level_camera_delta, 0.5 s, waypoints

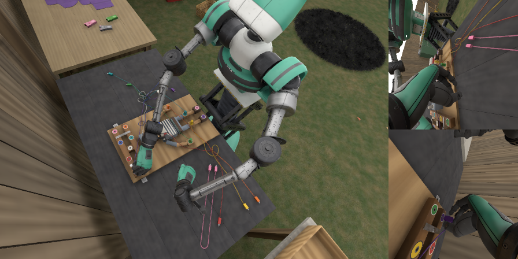R -167 876 235, -65 70 -27, 38 -1 -93, 11, tips 25 27 124, 22 63 125, 5 43 114, -9 33 67, -20 34 60. L 43 862 211, -37 90 25, -56 0 -83, 9, tips 21 -30 124, 21 -63 125, 5 -44 116, -9 -33 67, -20 -34 60. Base. Camera 928, 11 88 46, 99 -12 0

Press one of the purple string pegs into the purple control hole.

R499507501500500500498t497503500i499500500m500502502r500500500l501500500 L500500500500500500501t500500500i500500500m500500500r500500501l501500500
